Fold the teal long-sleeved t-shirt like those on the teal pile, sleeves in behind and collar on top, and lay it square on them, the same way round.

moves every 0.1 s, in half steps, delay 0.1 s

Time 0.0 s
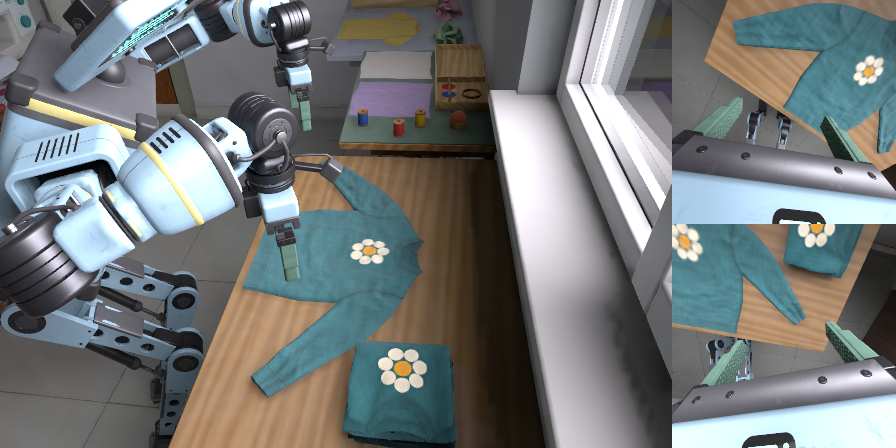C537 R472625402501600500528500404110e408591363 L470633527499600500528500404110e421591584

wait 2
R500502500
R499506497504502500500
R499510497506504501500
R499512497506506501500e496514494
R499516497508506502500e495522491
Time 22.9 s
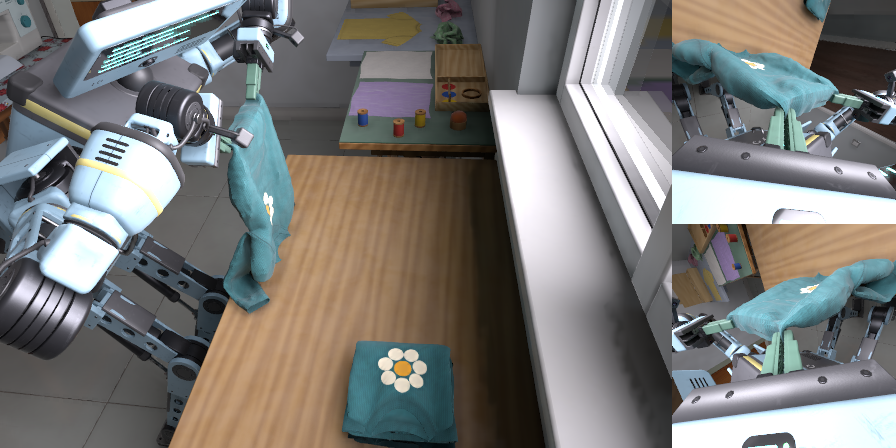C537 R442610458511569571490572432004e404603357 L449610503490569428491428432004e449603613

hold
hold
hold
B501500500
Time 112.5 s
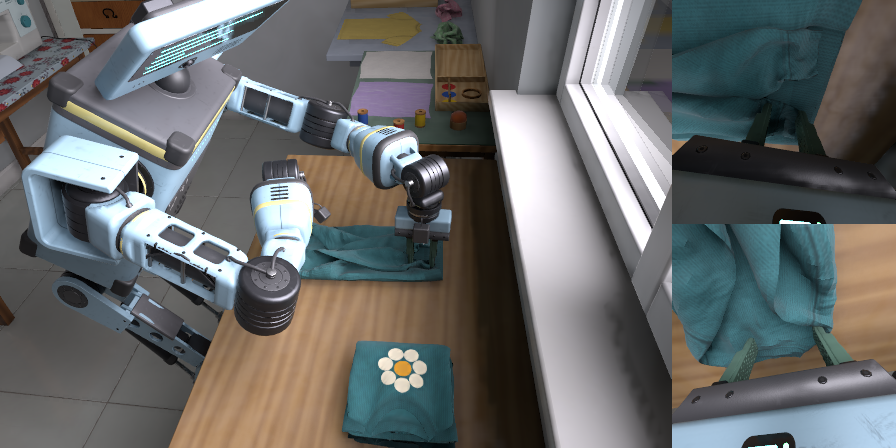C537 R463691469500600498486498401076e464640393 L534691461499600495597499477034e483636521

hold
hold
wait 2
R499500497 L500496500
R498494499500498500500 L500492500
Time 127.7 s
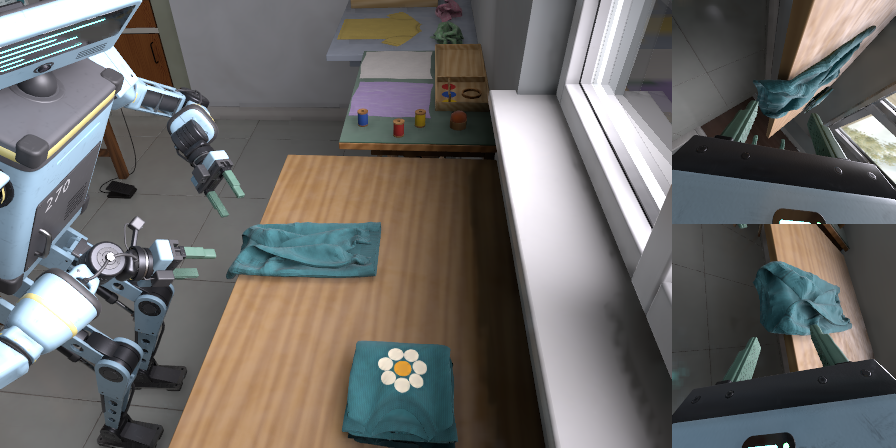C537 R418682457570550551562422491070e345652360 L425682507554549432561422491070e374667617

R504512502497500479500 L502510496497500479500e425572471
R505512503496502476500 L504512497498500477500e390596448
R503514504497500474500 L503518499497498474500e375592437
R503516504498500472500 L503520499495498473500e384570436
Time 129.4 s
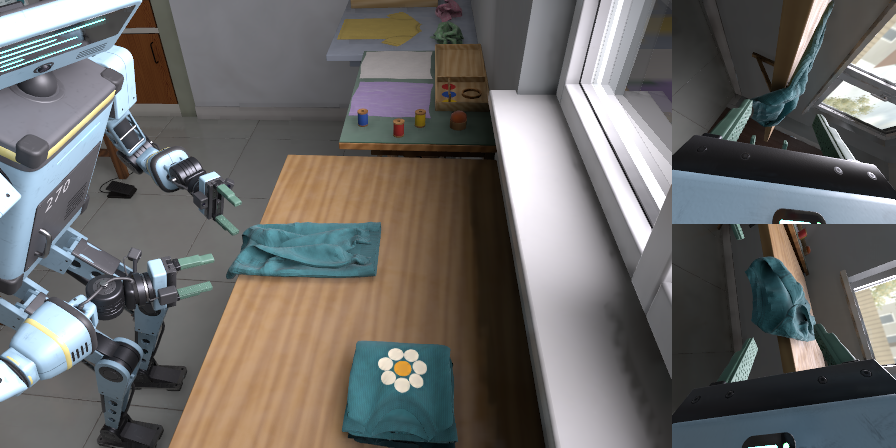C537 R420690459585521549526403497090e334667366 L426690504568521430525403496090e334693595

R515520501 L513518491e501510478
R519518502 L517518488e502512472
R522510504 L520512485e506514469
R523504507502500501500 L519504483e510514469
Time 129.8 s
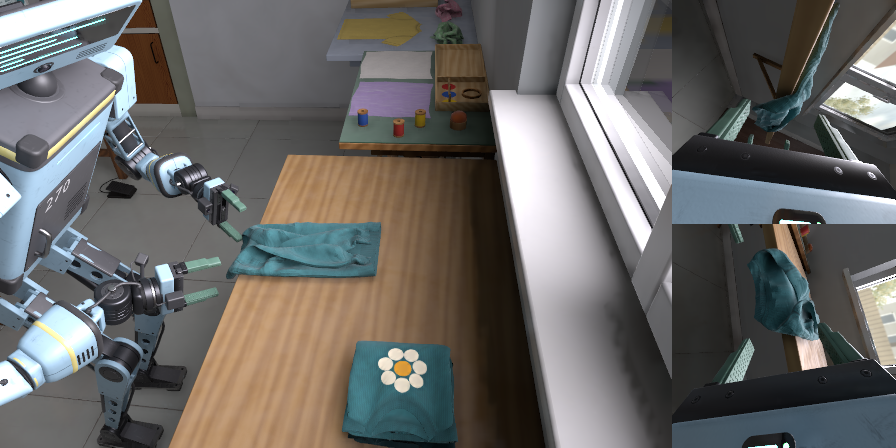C537 R423694459585521549526403497090e336670369 L429694502568521430525403496090e335696589

R524500509 L519500483499500502500e510514465
R525500512 L520500481e506514459
R524500514 L521498479e506514454
R524500516 L519498478e505512452
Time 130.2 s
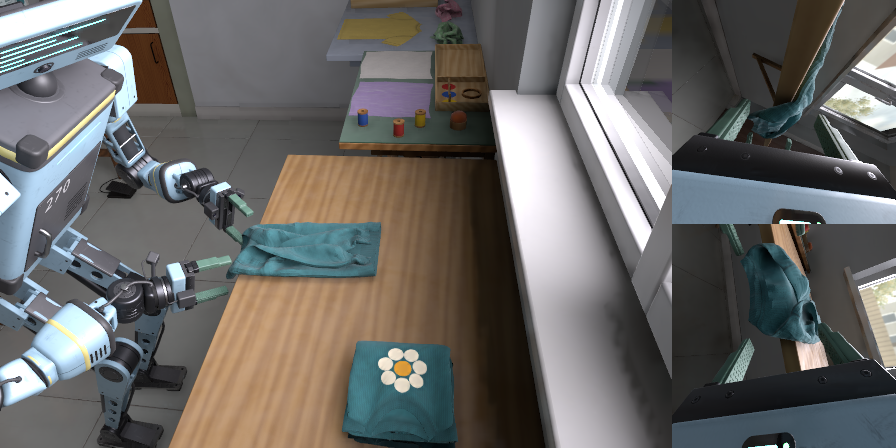C537 R429694461585521549526403496090e341671371 L434694498568521429526403497090e337699580

R521498517 L518498480e506510459
R519498516 L515498483e506508468
R515498511 L510498487
R506498505 L506498492
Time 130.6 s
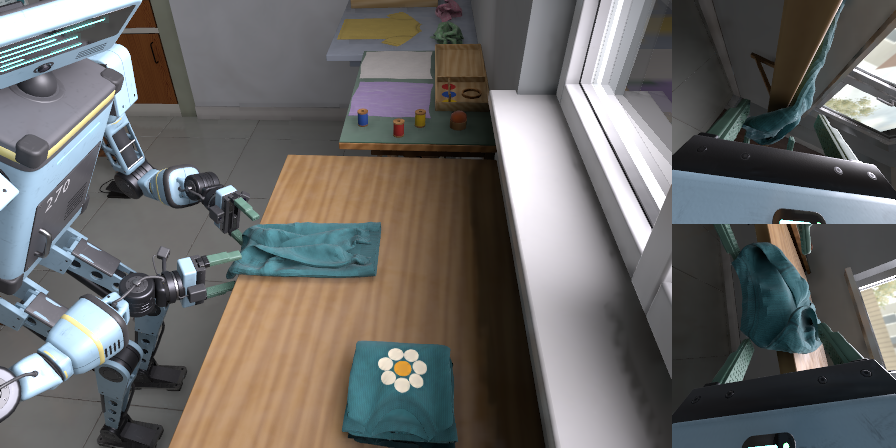C537 R433693465585521549526403496090e345672374 L437693494568521429526404497090e338701573

R504498502
hold
R500500500
hold
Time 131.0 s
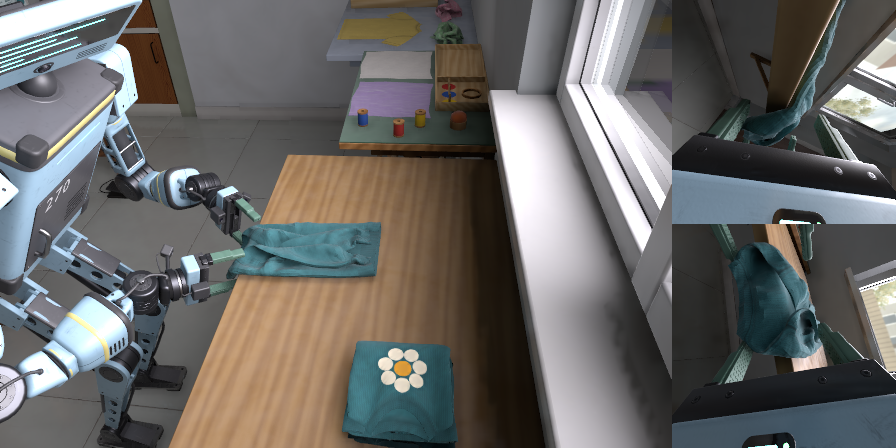C537 R434693465585521549526403496090e346672374 L438693493568521429526403497090e339701573

hold
R498498499 L500498500
R498494499 L499494502
R497488501 L497488501
R497482501498500499500 L495482502
R496478500 L495478502
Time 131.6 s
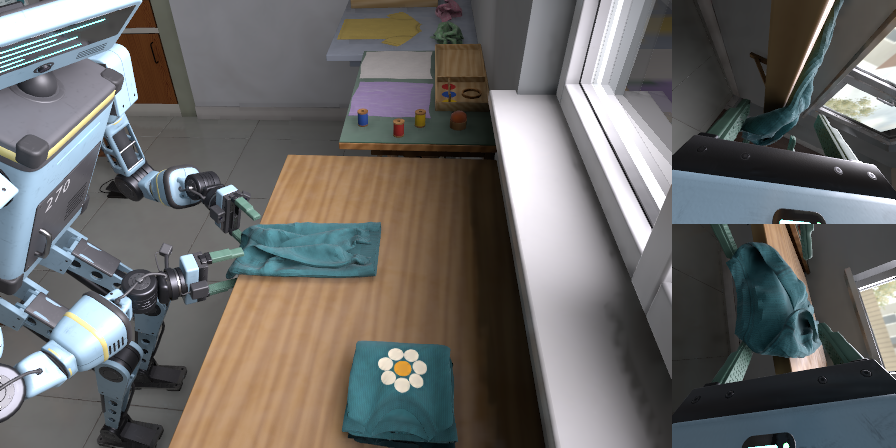C537 R433691465585521549526403496090e347671373 L437691493568521429526404497090e338701572

R496476500 L496476503
R496476500 L496476503
R496476500 L497476501
R496478500 L496476500501500498500
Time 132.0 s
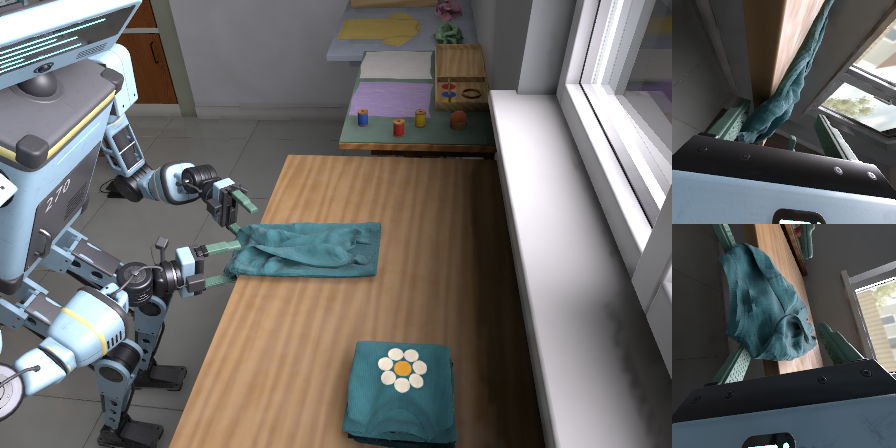C537 R432686465585521549526403497090e348669372 L437686494568521430526404497090e339701571

R497480501 L496480500
R497484501 L498486499
R500490500 L500492500
L500496500
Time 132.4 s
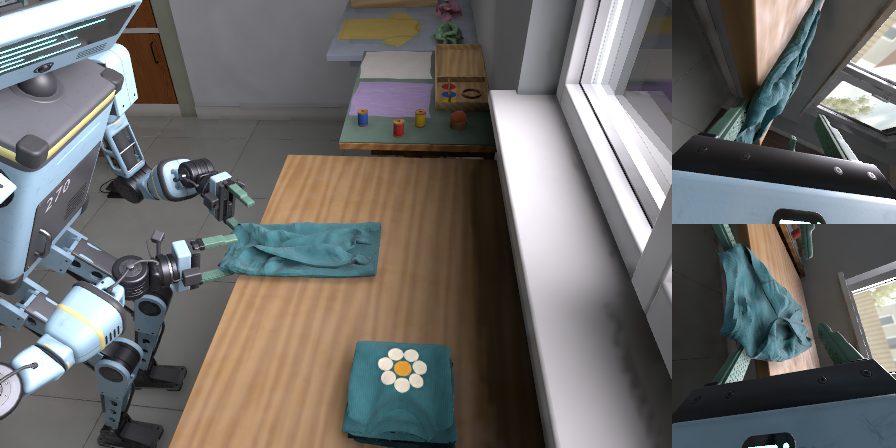C537 R432682465585521549526403497090e349667371 L436682493568521430525403496090e339701570

hold
hold
hold
R497506501500500500492 L498506499500500500492
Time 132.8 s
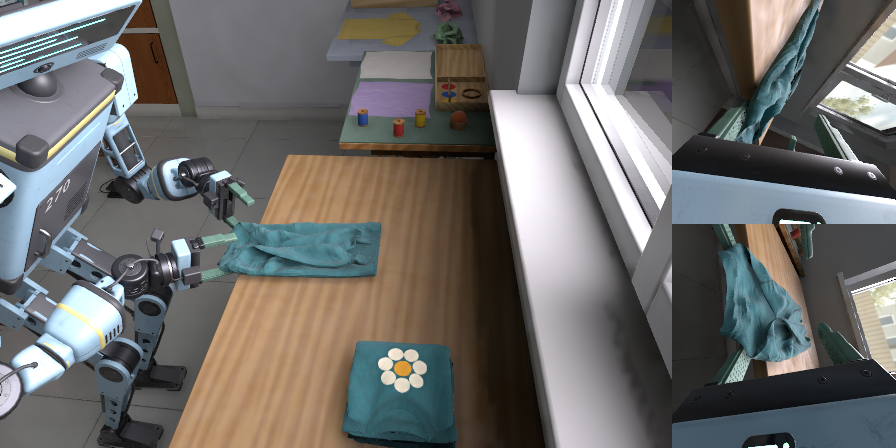C537 R432682465585521549526403497090e349667371 L436682493568521430525403496090e339701570

R497512501 L496512500
R497514501500500500492 L496514500500500500492
R496514500 L497514501
R496514500500502500492 L497514501500500500492
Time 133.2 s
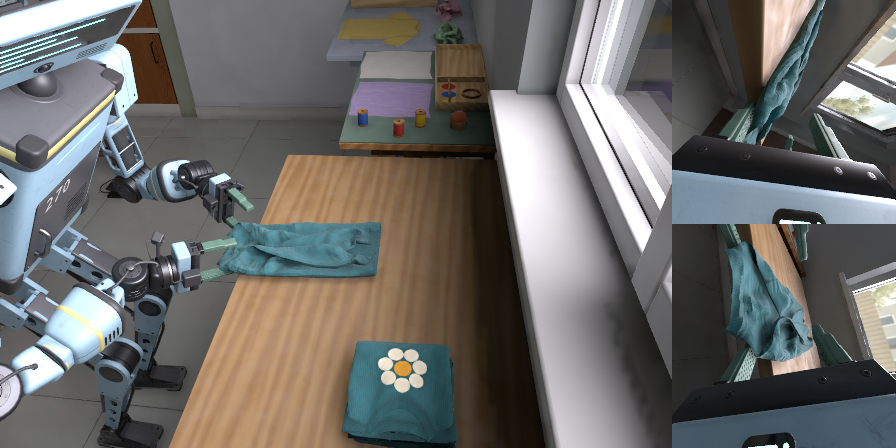C537 R431685466585521549526403497075e347669371 L435685494568521430525403496075e338701571

R497512501 L496514500
R497512501500500500492 L496514500500500500492
R498512499 L497512501
R496514500500500500492 L497512501499500502492
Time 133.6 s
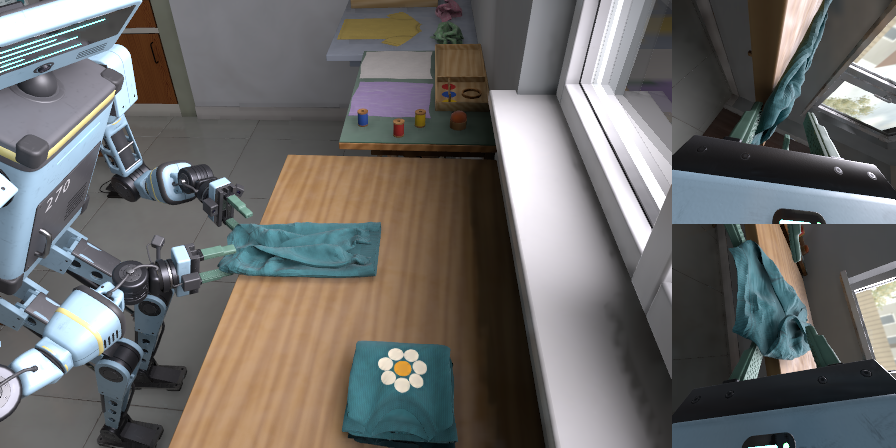C537 R431687466585521548525403497059e346670372 L434688494568520430525403496059e336701572

R496514500 L497512501
R497508501500500500492 L498508499500500500492
R500502500
R500500500500500500492 L500500500500500500492
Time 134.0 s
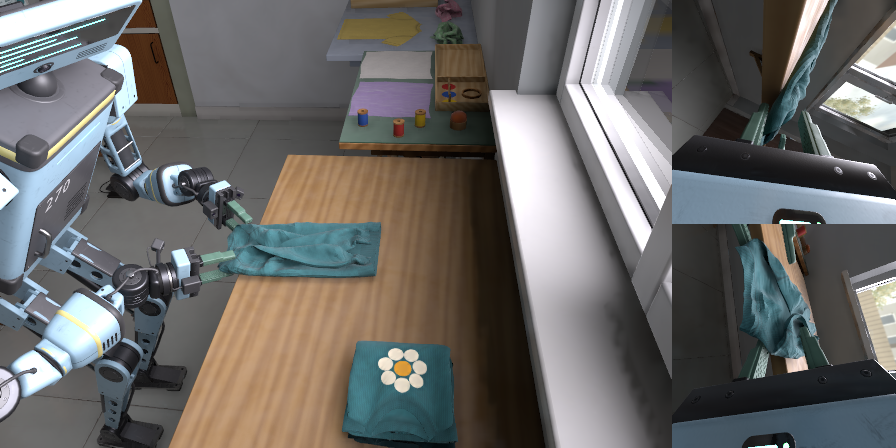C537 R430689466585521549525403497043e345672373 L434689494568521430526403496043e335701573

hold
R500500500500500500492 L500500500500500500492
hold
R500500500500500500492 L500500500500500500492
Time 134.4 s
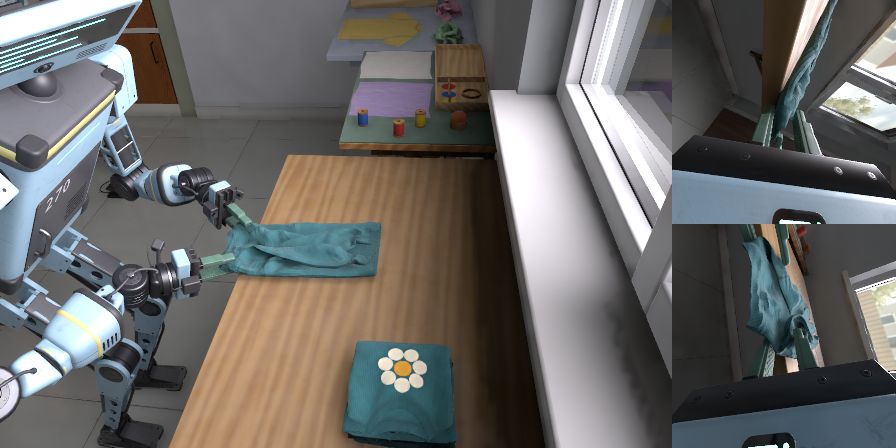C537 R430689466585521549525403497027e345672373 L434689494568521430526403496027e335701573

hold
R500500500500500500492 L500500500500500500492
hold
R500500500500500500496 L500500500500500500496
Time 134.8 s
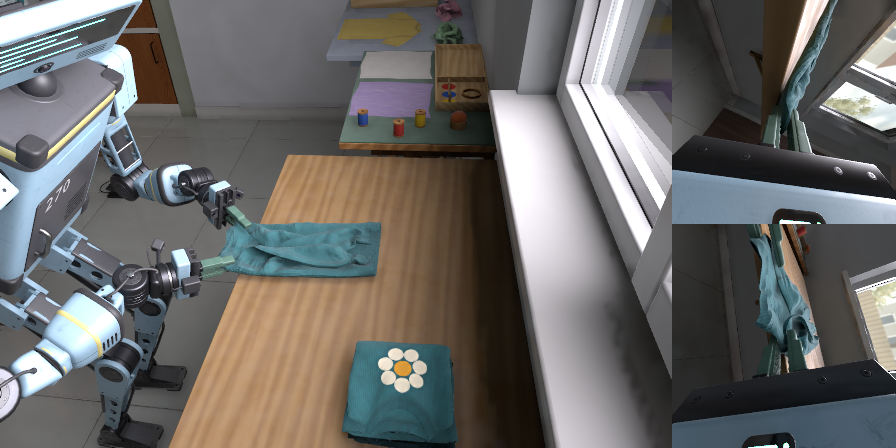C537 R430689466585521549525403497011e345672373 L434689494568521430526403496011e335701573

hold
R500500500500500500497 L500500500500500500497
hold
hold
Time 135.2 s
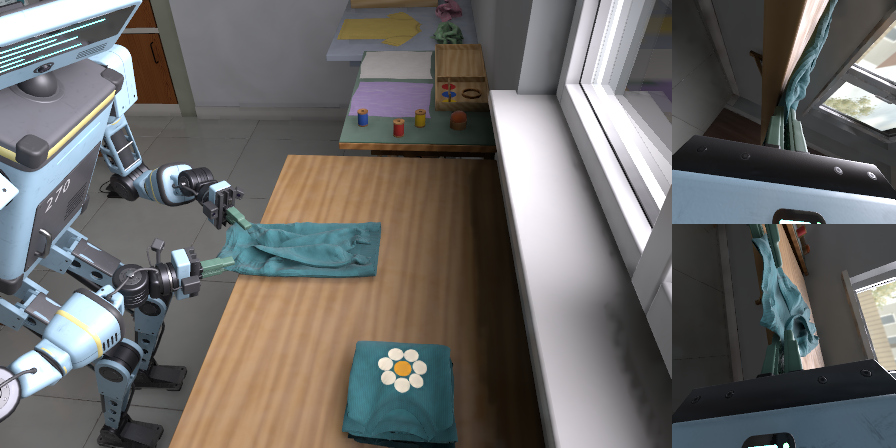C537 R430689466585521549525403497004e345672373 L434689494568521430526403496004e335701573

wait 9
R500498500501500503500 L500498500501500503500
R500496500 L497496501500500504500
R497492501501500507500 L497490501501500507500
R495488502503500512500 L496488503501500512500
R495484502503500517500 L496484505503498517500
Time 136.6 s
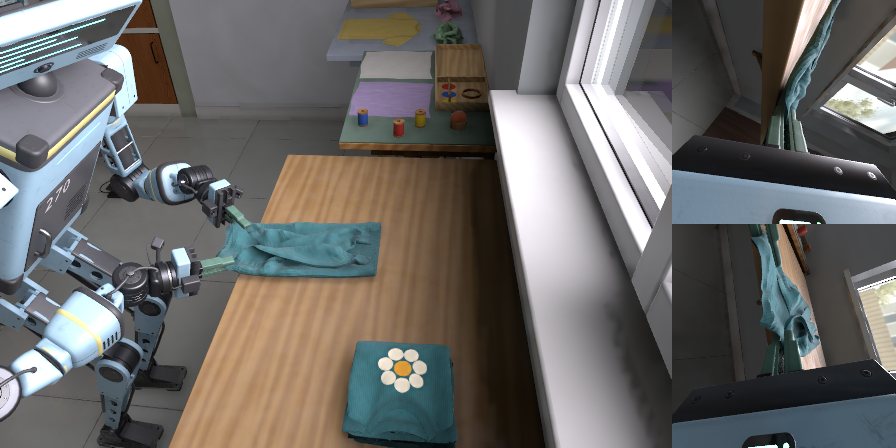C537 R429688466584524549530405495004e347669372 L433688494567524430530405496004e336701571

R495480502502500519500 L494480504504500520500
R492478503503500521500 L492478503503500521500
R492478503502500523500 L493478506503500521500
R493478501502498523500 L493476506503500521500
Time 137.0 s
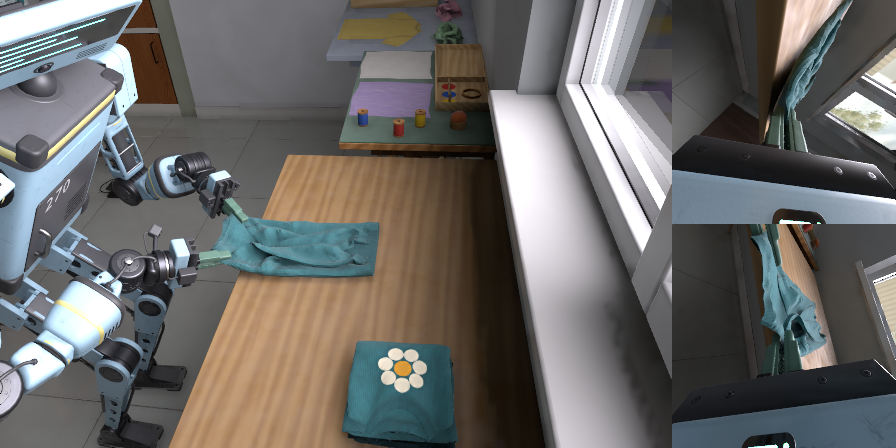C537 R428683466580535549543410493004e353663369 L432683495563536431544410494004e341702566

R493476501503498521500 L492474503503500521500
R493474501503500521500 L493474501503500521500
R493474501503500521500 L493474501503500521500e544498472
R495474502503500521500 L495474502503500521500e547496471
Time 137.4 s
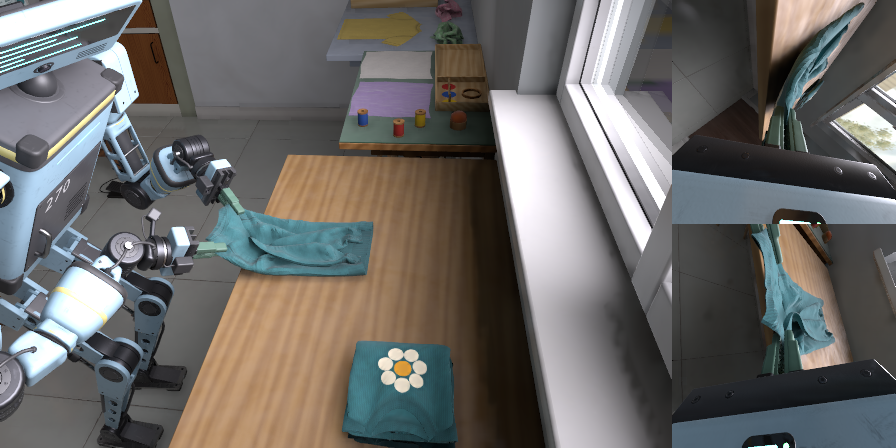C537 R426678467573546550558419491004e358656368 L430678495556547432558419492004e349701561

R495474502502500523500 L495474502503502521500e553492472
R495474502502500523500e529460496 L493472501502502523500e558490476
R495472502503500521500 L493472501502500523500e565486489
R493472501503500521500 L496472500503500521500e571480505
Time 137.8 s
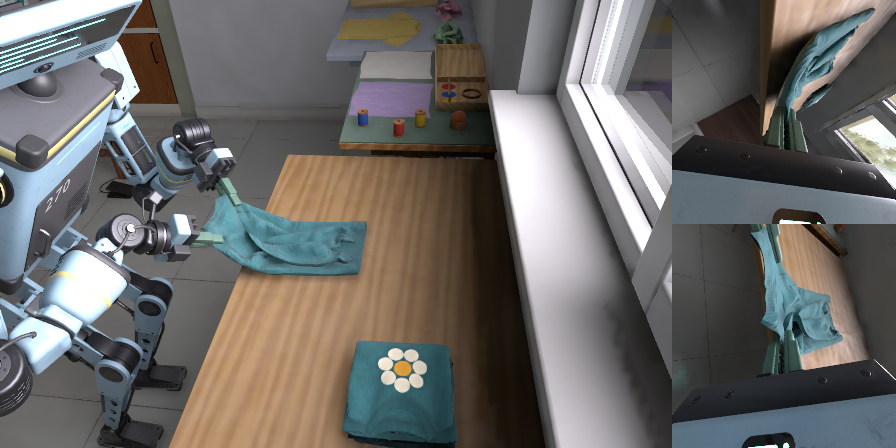C537 R425672467564557551570430490004e364648367 L429672496547557433571430491004e362699556

R495470502503498521500 L496470500503502521500e574476511
R496470500503498521500 L496470500503502521500e573472510
R496470500502500523500 L494470499503500521500e570470506
R496468500502500523500 L494468499503500521500e568466506
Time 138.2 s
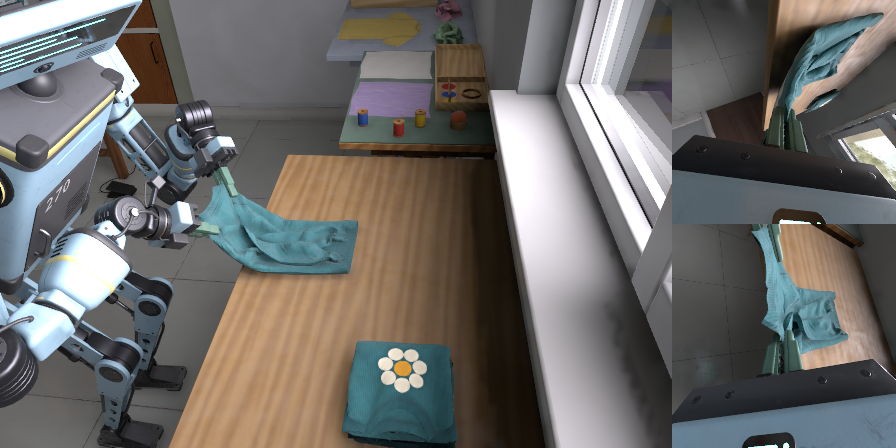C537 R424666467554565553581442488004e368641367 L428665496537565434581442489004e378693559

R495468502503500521500 L494468499503500521500e564464506
R496468500503500521500 L495468502503500521500e562460505
R494468499503500521500 L495466502503502521500e557460505
R496466500503500521500 L496466500502502523500e552458502
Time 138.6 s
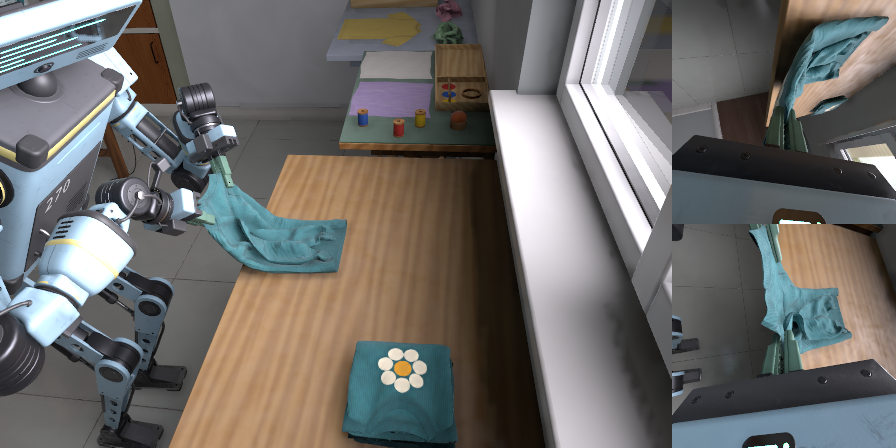C537 R423658467542572555589457487004e372635368 L427658496526572436589457488004e391685560

R495466502503500521500 L496468500503500521500e549458510
R497472501502500519500 L496472500503500517500e543460516
R497478501502500514500 L496478500500500513500e533468515
R497484501502500510500 L498484499499500511500e522476515
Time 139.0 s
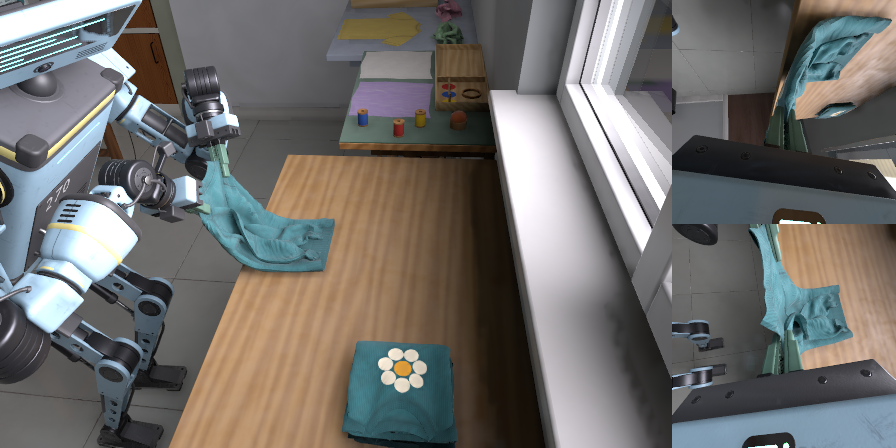C537 R422652467532576556595471486004e375631369 L426652496515577438595470487004e401677562

R498490499 L498490499e515484511
L500494500501500503500e508492506
hold
L500500500
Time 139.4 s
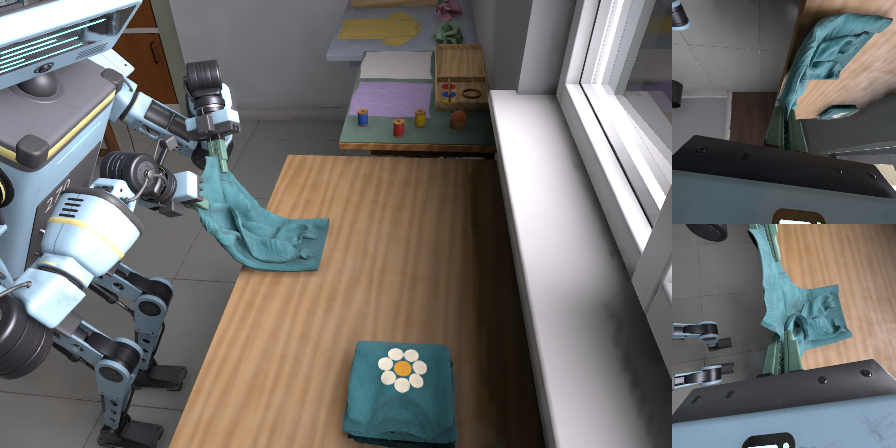C537 R422650467529577557595474486004e375630369 L426650496512577438596474487004e403674564

hold
hold
R499496502501500503500 L499496502e505494509
R498492504 L498492504499502502500e508488515
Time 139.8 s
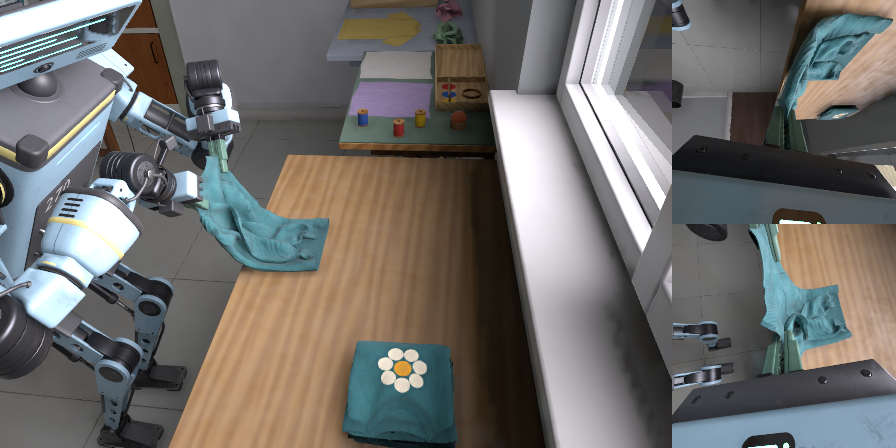C537 R422650467529577557596474486004e375630369 L426649496512577438596474487004e403674565

R497488505500500504500 L497486505e513484515
R497484507499500506500 L495484506500500504500e514480513
R497482507499500506500 L495482506502500505500e515478511
R497480507500500504500 L495482506502502505500e516478514
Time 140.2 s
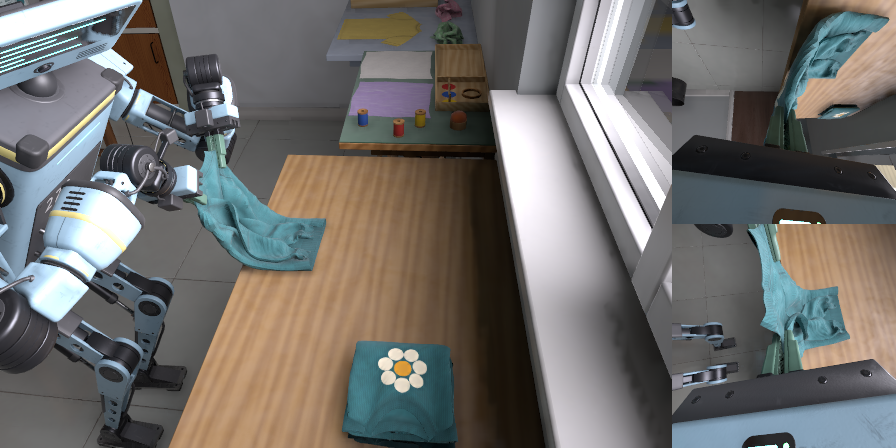C537 R421646469526578557597478486004e377628371 L425646498510578438596477487004e406670568

R497486507501500503500 L496488505500502504500e513482515
R497492505501500503500 L498492504e508486515
R499498502500500504500 L499498502501500503500e505490518
R503506499500500504500 L504506502500500504500e502492519
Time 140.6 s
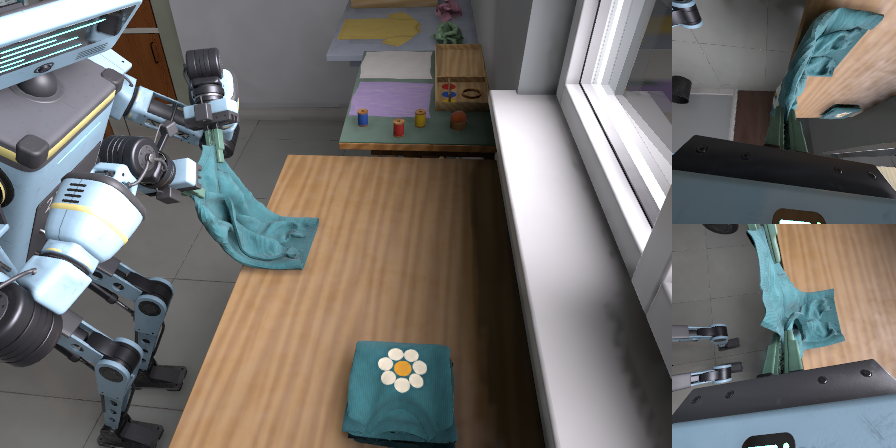C537 R420644470524578557597480486004e379627372 L424644499508578438597479486004e408666571

R507516499501500507500 L508514502501500507500e498498519
R513522502502500510500 L511520501502500510500e497498521
R517528501503500512500 L516526499502500514500e497494525
R520532500501500516500 L520530500501500516500e498492528
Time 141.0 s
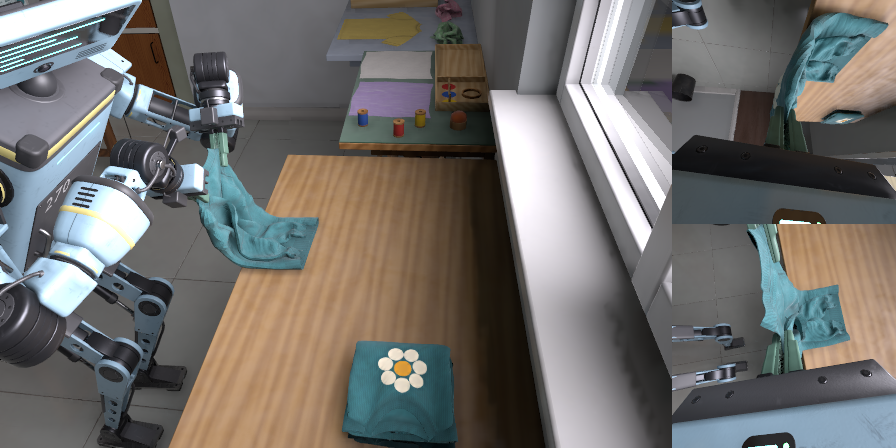C537 R423649470518579558598487486004e379629373 L427649499502579439598487485004e408665576

R522528501503500517500 L524530500501500516500e502486528
R522526499503500517500 L524526500502500519500e506480525
R525524499502500519500 L525522499502500519500e508476519
R527520499502500519500 L525520499503500517500e509478513
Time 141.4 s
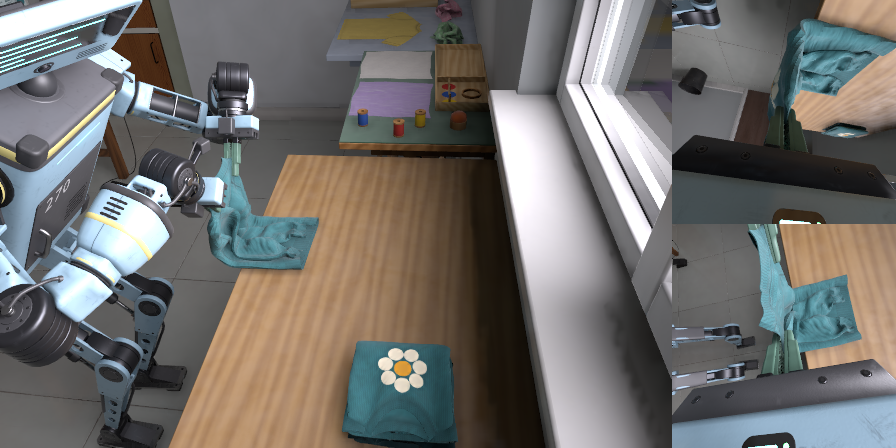C537 R428655470507580560599501486004e382632376 L432654499491580440599501485004e409661581

R527520499502500519500 L528518498503500517500e509484500
R528518498501500516500 L529516498503500517500e509490491
R530514497501500516500 L529516496503500517500e512484493
R529512496503500517500 L529512496503500517500e514476498
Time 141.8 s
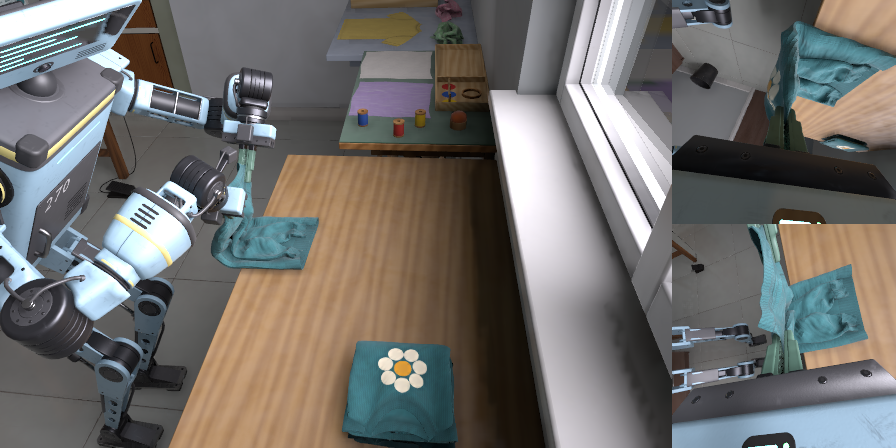C537 R434659470496579561598515486004e386634381 L438658498480579442598514486004e411658581

R526508497502502514500 L526508497502500514500e512480493
R521506497501502512500 L521506499501500512500
R514502498501500507500 L514502498501500507500
R509500500 L509500500
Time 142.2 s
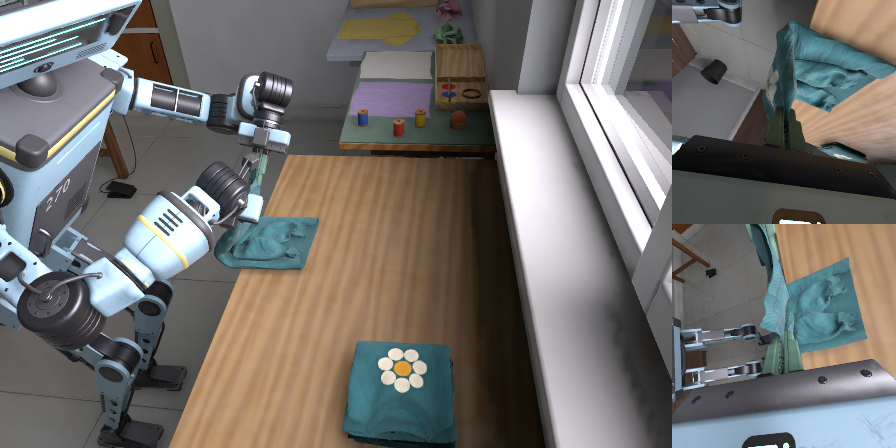C537 R439660469490578562596524486004e389635385 L443660498473578443596523486004e413655579

R504500502501500503500 L503500499501500503500
hold
R501500498500500500500
hold
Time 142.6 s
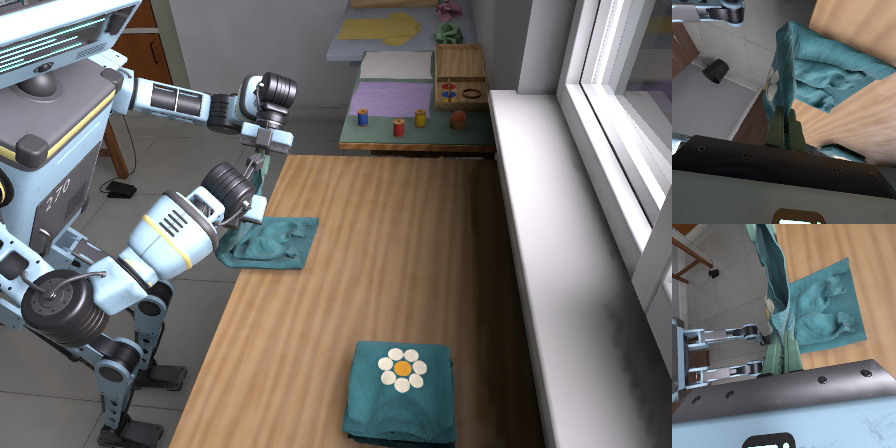C537 R440660469489577562596525486004e389635385 L444660498472578443596524486004e413654578

hold
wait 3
R502502501501500503500 L504502500
R506504501500500504500 L507504499501500503500
R513508500501500507500 L513506500501500507500
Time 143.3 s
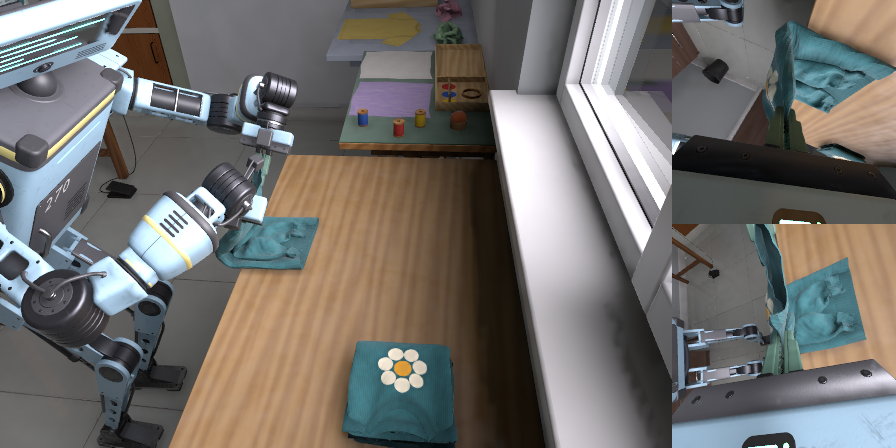C537 R440660469488577562596526486004e390635386 L444660497472577443596525486004e414654578

R519510498500500509500 L518510500501500512500
R525516499501500512500 L523516498502500514500
R530522497502500514500 L529522496502498514500e510486483
R530526497503500517500 L530526497502498514500e512478488
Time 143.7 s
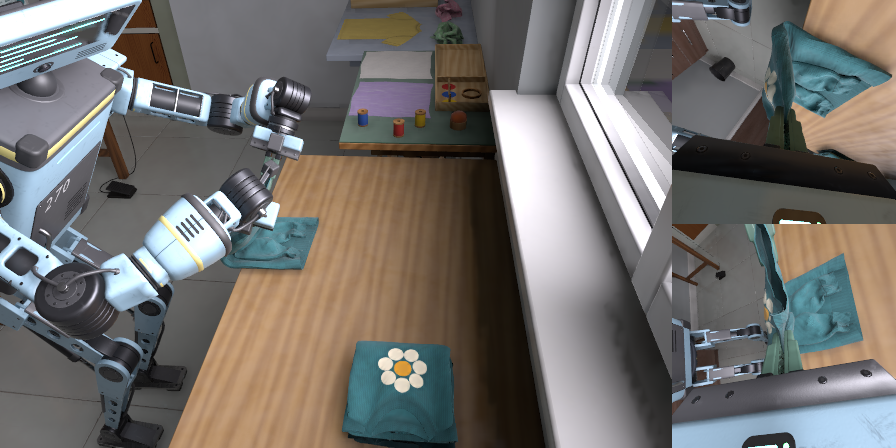C537 R446664468481575563593535487004e393636392 L449664497464575444593535487004e415652574

R528528498503500517500 L529528498503500517500
R525530499501500516500 L525530499503500517500
R525532499501500516500 L523532498504500515500
R523536498502502514500 L523536498502500514500
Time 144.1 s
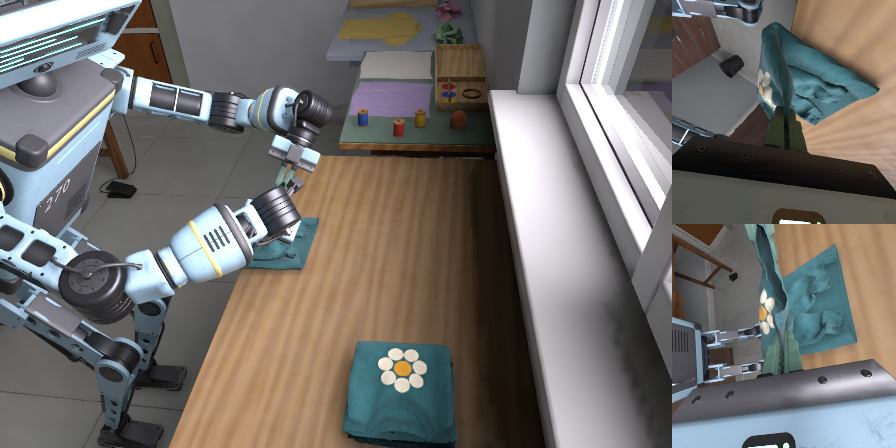C537 R451670468471571565588547488004e397638401 L455670497455571446588546488004e418649568

R523540498500502513500 L525540499502500514500
R521542499500500513500 L523542498502500514500
R518542500501500512500 L519542498503500512500
R514538498502500510500 L513538500502498510500
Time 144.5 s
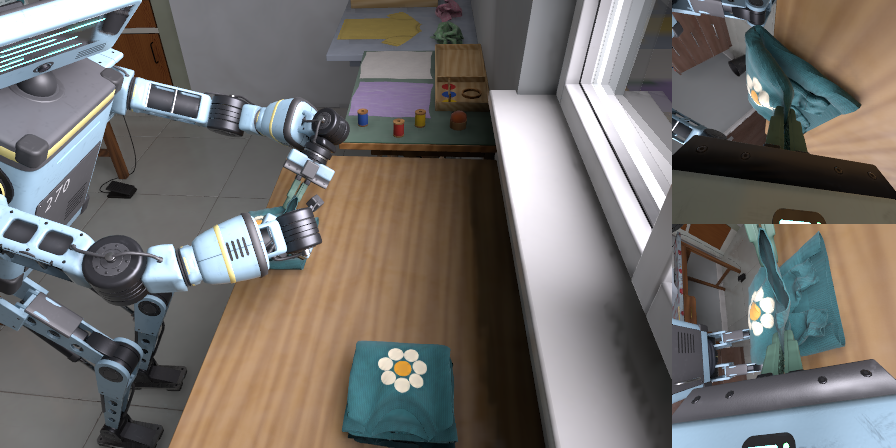C537 R456679468464566566582556488004e401639413 L460679496447566446582556488004e420646558

R512530499500500509500 L509532500503498508500
R507520499499500506500 L507522499502500505500
R504512500 L504512500501500503500
R503506499
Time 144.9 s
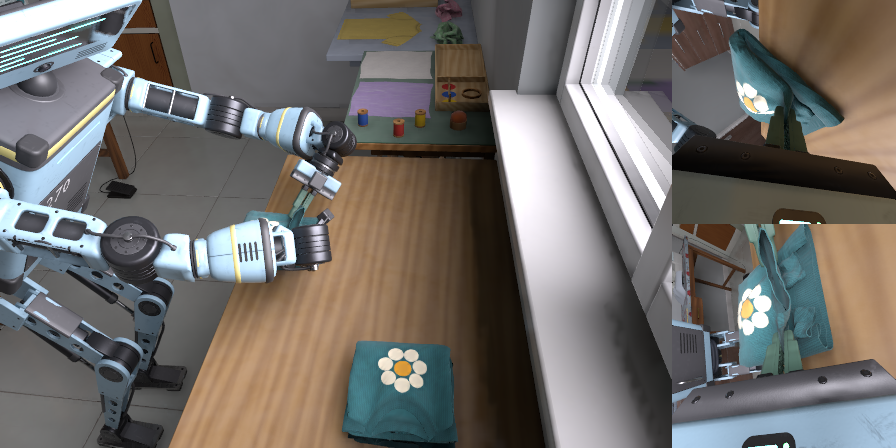C537 R458684467461564566580560489004e403638423 L462684496445564447580560489004e420644552

R500502500 L500502500
L500502500
hold
R500500500501500503500
